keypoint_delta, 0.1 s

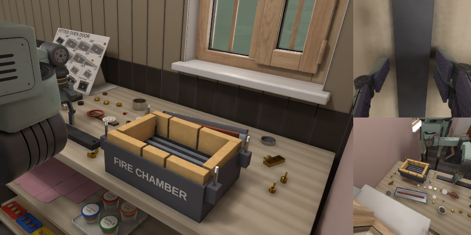R -378 434 866, 0 100 0, -57 0 -82, 61. Base. Camera 463, 2 41 91, 100 -6 0

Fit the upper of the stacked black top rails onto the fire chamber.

R500500500478500468523500532 B500500500
